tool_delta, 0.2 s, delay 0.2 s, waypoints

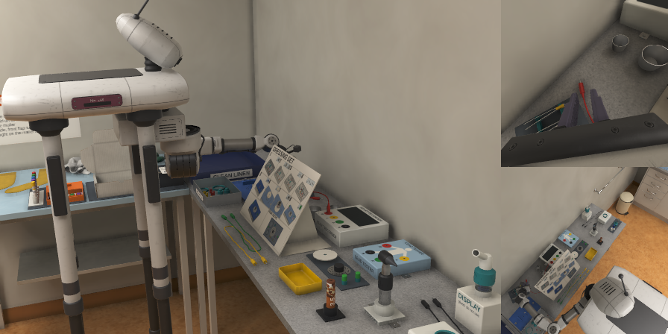R 204 766 2236, 64 74 -23, -33 -1 -94, 22. Base. Camera 836, -1 29 96, 100 3 0

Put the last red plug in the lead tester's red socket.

R486491519502506498500 B500500500
